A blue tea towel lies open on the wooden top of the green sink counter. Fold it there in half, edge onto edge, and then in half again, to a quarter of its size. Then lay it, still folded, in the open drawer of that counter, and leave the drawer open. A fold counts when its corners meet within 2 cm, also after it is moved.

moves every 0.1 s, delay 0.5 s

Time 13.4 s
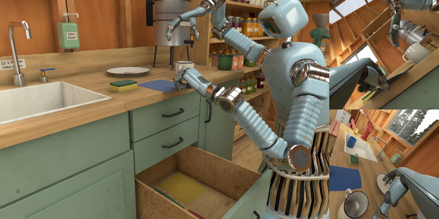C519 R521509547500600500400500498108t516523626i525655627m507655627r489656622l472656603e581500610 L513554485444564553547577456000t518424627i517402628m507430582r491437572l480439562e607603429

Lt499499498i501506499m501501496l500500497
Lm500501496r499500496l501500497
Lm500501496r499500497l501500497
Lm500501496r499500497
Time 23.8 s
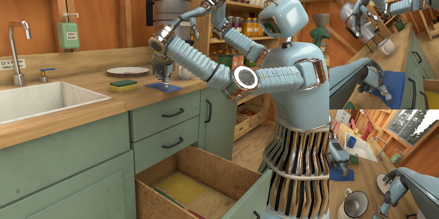C519 R521509547500600500400500497108t516523626i525655627m507655627r489656622l472656603e581500611 L501553488499600501499501400039t515455628i516368627m507431582r490437571l479440563e560542440

R500500499 L508501474513487502500t499496500i500503500m500501500r500499500l501499500
L507503481513488503500
L506505487514489504500r500500501
L505507492514489505500t500496499
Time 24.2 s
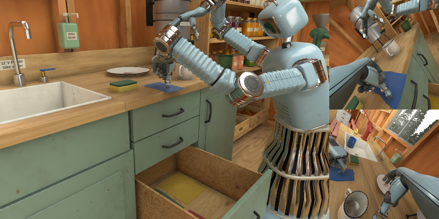C519 R521509547500600500400500497108t516523626i525655627m507655627r489656622l472656603e581500611 L502550484498599510511510401023t517445628i516380628m507431582r490437571l479440563e562545435

L505507495514489505500e528534489
L504508496514489506500t499500500i500502500m500501499
L504508496514489506500t499499500i500503499m500501497r500500497l501500498
L503508498513490507500t499498500i500500499m500501500r499500500l501500500
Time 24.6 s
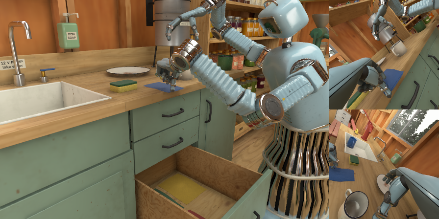C519 R521509547500600500400500497108t516523626i525655627m507655627r489656622l472656603e581500610 L504550476490595528529530409020t517443628i516382628m507431582r490437571l479439563e574559421

L501508501513490508500i500499500r500500501
L500508503513490508500r500500501
L499508504512490508500
L497506505510491508500
